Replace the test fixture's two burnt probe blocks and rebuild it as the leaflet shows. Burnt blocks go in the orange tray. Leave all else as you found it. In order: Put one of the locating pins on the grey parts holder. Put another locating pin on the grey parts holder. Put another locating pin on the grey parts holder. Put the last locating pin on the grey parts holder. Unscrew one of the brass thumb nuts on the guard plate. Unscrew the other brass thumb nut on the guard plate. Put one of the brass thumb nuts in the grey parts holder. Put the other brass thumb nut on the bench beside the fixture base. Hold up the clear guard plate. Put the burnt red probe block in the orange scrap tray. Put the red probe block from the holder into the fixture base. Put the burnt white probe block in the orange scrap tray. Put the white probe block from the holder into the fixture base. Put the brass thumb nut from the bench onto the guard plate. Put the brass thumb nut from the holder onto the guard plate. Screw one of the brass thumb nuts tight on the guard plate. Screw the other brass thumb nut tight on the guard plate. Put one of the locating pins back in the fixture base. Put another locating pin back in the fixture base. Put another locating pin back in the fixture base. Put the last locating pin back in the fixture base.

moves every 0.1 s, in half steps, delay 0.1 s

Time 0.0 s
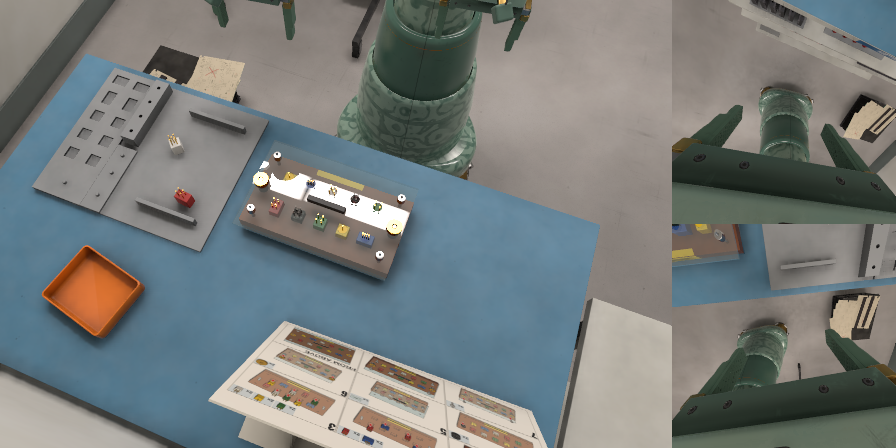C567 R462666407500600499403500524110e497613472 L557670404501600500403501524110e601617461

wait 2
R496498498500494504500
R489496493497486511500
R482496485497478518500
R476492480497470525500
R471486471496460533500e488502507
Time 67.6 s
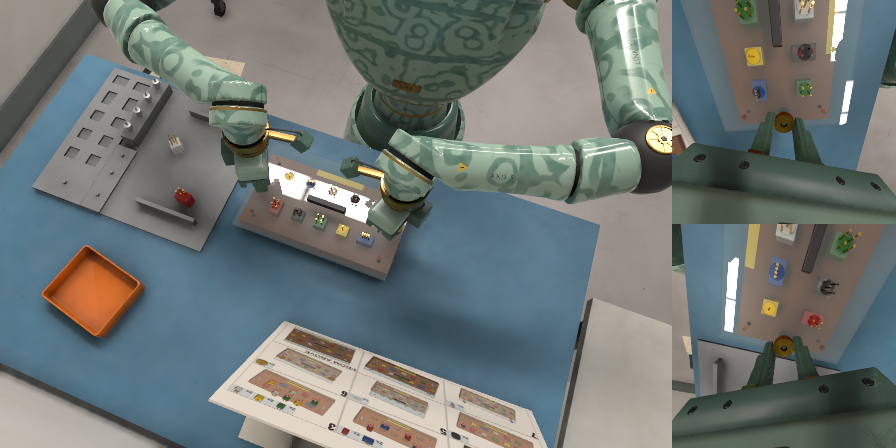C567 R463695349499600500522500402025e413644401 L521695326500600500554500584026e593635326

R501500502502390499500 L504502499499390498500
R501500502500390500500 L504502499499390498500
R501500502500390500500e507532503 L504502499499390498500
R501500502500390500500 L504502499499390498500
R500500503502390499500 L504502499500390500500
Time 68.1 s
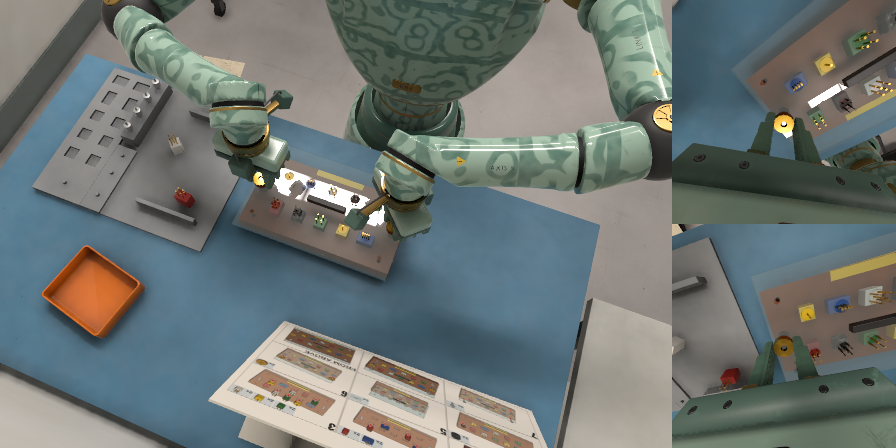C567 R463695349499600500596501470025e414651401 L521695326500600500454500589026e592626326

R500500503502390499500 L504502499500390500500
R500500503500390500500 L504502499502390499500
R500500503500390500500e512536504 L504502499502390499500
R500500503500398500500 L504502499499398498500
R500500503500436500500 L504502499499438498500
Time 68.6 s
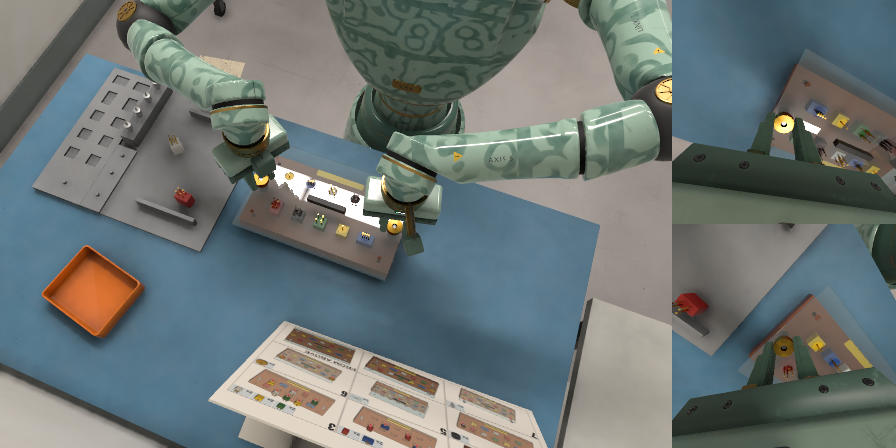C567 R463695349500600500574500568025e417659401 L521695326499600500400499505026e590617327

L504502499499480498500
hold
L504502499499500498500
hold
R498502501500500500515 L503502500499502498514
R498502501500500500509 L503502500499502498509
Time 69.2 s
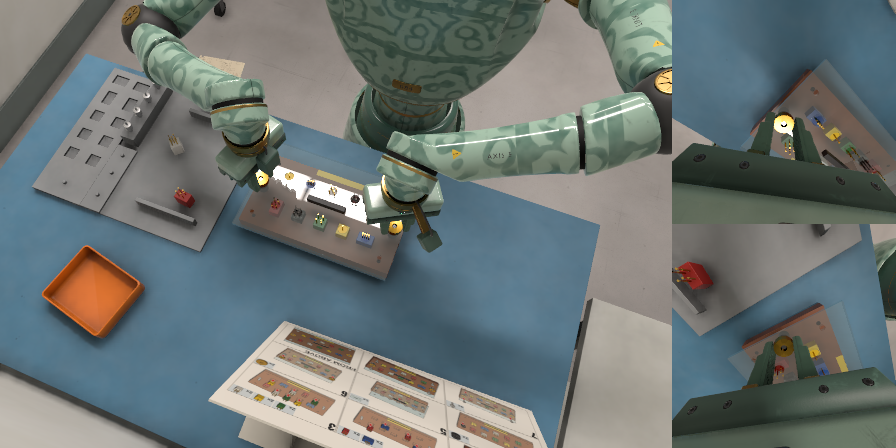C567 R463695349500600500560500580025e418662402 L521695326499600500401499486025e589614328

hold
R501498502 L501500502
R501498502501510502500 L501500502500508500500
R501498502501548502500 L501498502500546500500
R500500500500588500500 L500498500500588500500
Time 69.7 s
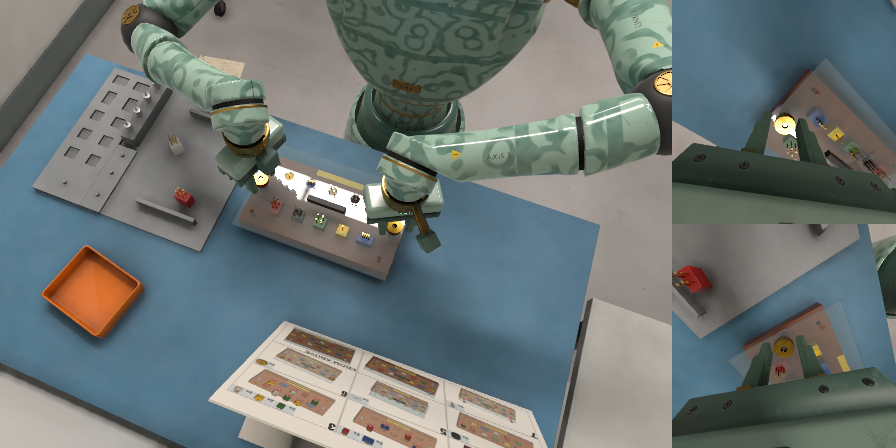C567 R463695349499600500566500576034e418661402 L522695326500600500400500493034e589615328

R500498500500606500500 L500500500500606500500
R501498502500610500500e490474500 L498500501500610500500
R501498502500610500500 L500498503500610500500
R500498500500608500500 L501500502499610498500
R500498500500608500500 L501500502499610498500
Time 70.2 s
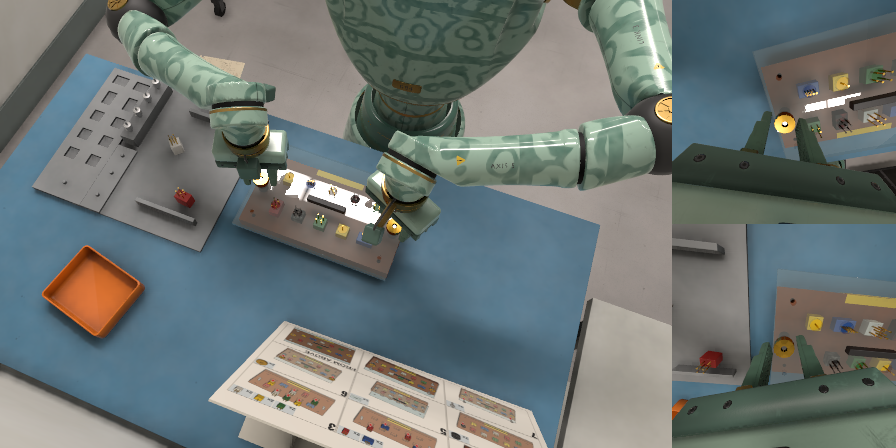C567 R463695349500600501599500485034e415654401 L522695326500600500441500581035e592623326

R501500502500610500500 L500500500500610500500
R501500502498610501500 L500500500500610500500
R501498502498610501500e494480499 L501500502500610500500
R501498502500610500500 L501498502500610500500
R500498500502608499500 L498498501500608500500
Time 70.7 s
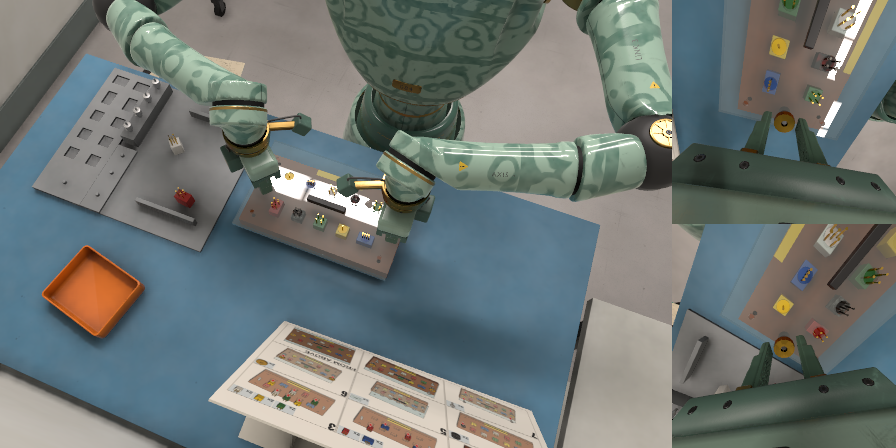C567 R463695349499600500536500407034e413646401 L522695326500600500541500591035e593632326

R500498500500608500500 L498500501500608500500
R500500503500610500500 L500500503500610500500
R501500502500610500500 L501500502498610501500
R500498500500610500500 L501500502498610501500e499536506
R500498500500610500500 L500500500499610498500
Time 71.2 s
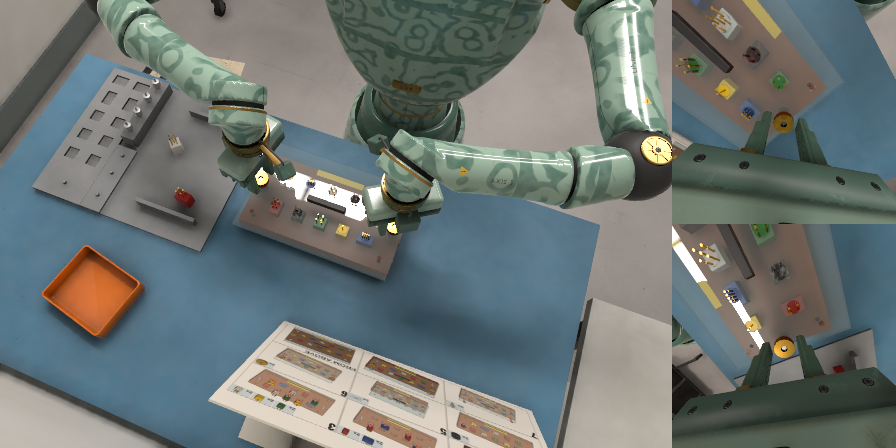C567 R463695349500600500438500422034e412640401 L522695326500600500599500510035e594641326

R501498502500610500500 L500498500499608498500
R501500502502610499500 L500498500500610500500
R501498502502610499500 L501500502501610502500
R501498502500610500500 L500500503500610500500e496540508
R501498502500608500500 L500498503498610501500
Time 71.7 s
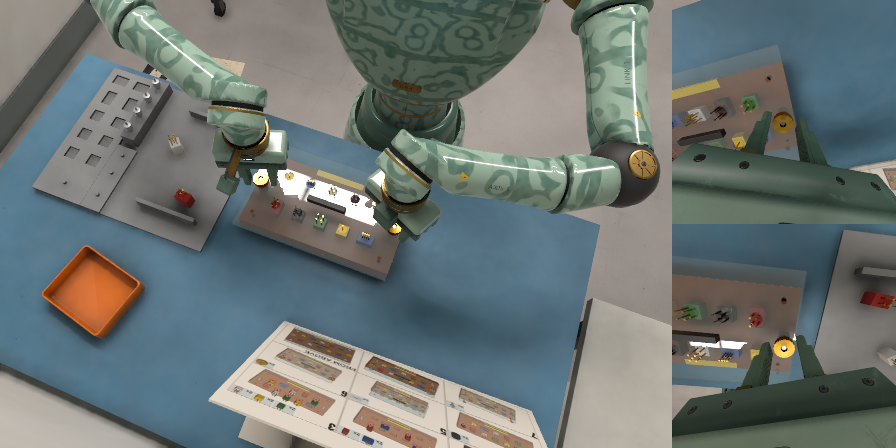C567 R463695349500600500401500515034e412633400 L522695326500600500559500419035e593649328

R500498500500608500500 L498500501498608501500
R500498500500602500500 L500500500500600500500
R501500502500564500500 L501500502500564500500
hold
R500498500500502500500
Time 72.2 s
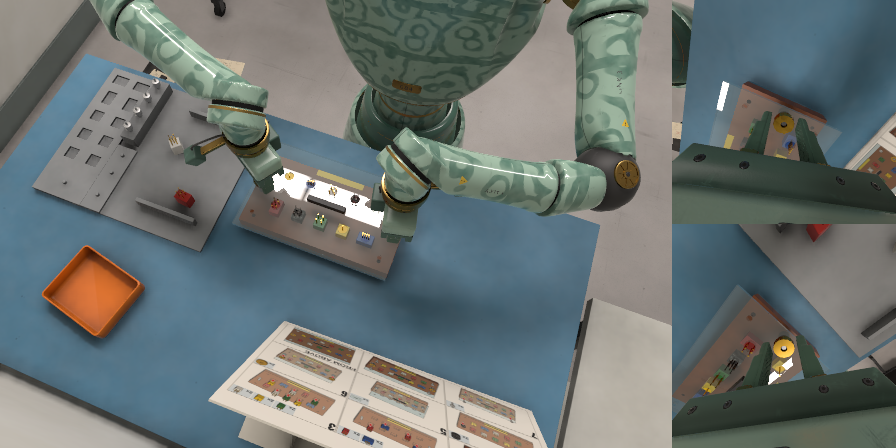C567 R463695349500600500442500582034e413628400 L522695326500600500482500402034e591657330

hold
R501498502500500500465 L500498500500500500465
hold
hold
hold
